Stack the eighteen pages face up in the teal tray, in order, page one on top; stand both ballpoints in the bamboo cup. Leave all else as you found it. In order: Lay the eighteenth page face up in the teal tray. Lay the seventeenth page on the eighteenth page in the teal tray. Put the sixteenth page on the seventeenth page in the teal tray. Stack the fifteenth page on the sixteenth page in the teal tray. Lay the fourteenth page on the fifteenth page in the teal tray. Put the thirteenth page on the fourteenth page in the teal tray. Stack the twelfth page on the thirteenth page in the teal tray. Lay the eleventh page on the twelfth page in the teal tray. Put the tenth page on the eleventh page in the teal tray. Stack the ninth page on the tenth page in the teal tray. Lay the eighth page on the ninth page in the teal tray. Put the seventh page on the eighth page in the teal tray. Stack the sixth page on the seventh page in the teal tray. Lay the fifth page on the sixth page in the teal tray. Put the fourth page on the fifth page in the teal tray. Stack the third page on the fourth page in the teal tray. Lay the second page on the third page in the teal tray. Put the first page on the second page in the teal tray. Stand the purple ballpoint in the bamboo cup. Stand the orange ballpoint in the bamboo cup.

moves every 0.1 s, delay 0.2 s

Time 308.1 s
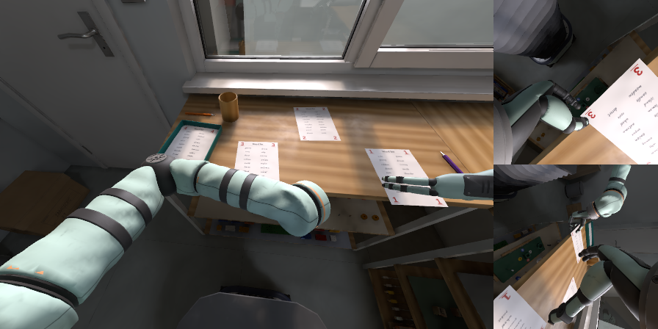C553 R588583292506582557400500510081t512481598i518598599m504598600e633560201 L518612302506550587505413549011t512477604i513444605m505463563e451575296 E506536

hold
hold
hold
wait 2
R498498499 L498498500
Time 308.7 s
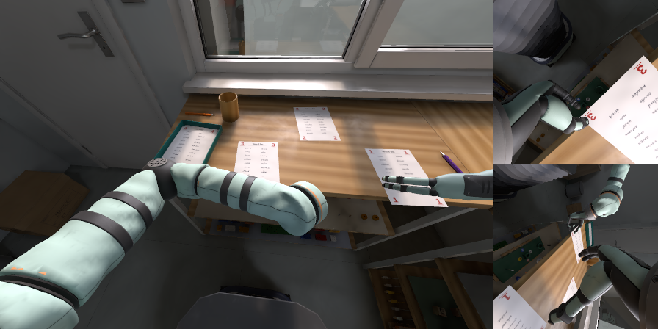C553 R588583292506582557400500510081t512481598i518598599m504598600e633560200 L518613302507550587504413550011t512477604i513444605m505463563e451578295 E506536

hold
L498499499
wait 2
L500498508t501497500i500501500
L500498516t501495500i500503500
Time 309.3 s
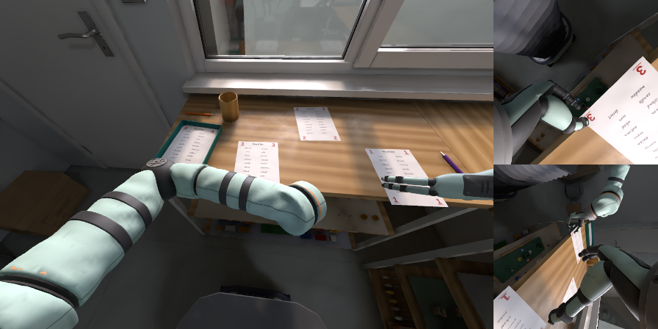C553 R588583292506582557400500510081t512481598i518598599m504598600e633560201 L518613302507550586504413550011t512477604i513444605m505463563e450578295 E506536

L500497511
L500494503500500499500t500496500i500504500e500502499
L499493499t500496500i500504500e500501500
L499494498500500500500i500504500e501499501
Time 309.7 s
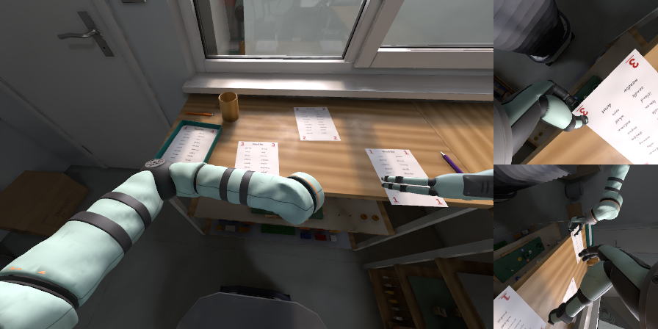C553 R588583292506582557400500510081t512481598i518598599m504598600e633560201 L518613307507550586504413550006t513474604i513446605m505463562e450578295 E506536

L499494499t499496500i500504500
L499495500t500496500i501504500
L499495500t500496500i501504500
L499495500t500496500i500504500
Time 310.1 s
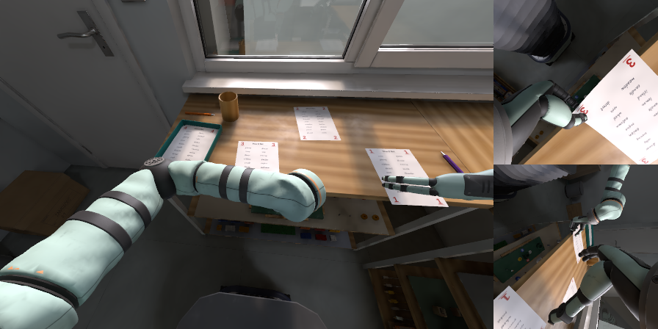C553 R588583292506582557400500510081t512481598i518598599m504598600e633560201 L518611306507550586504413550000t513470604i513451605m505463562e450577295 E506536

L499496500t500496500i500504500
L499496501t500496500i500504500
L500494501t500495500i501505499
L500490501t500494499i501506498
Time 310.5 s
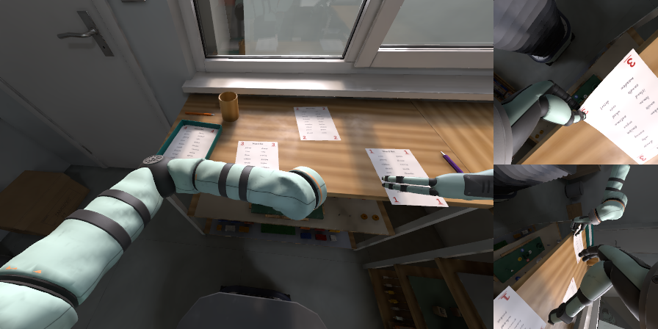C553 R588583292506582557400500510081t512481598i518598599m504598600e633560201 L518610307507550586504413550000t513466605i514454606m505463562e450576296 E506536

L499478502i501504499
L499466505t500494498i501507498m500500498
L500460507m500500497
L500457509t500494498e502470507
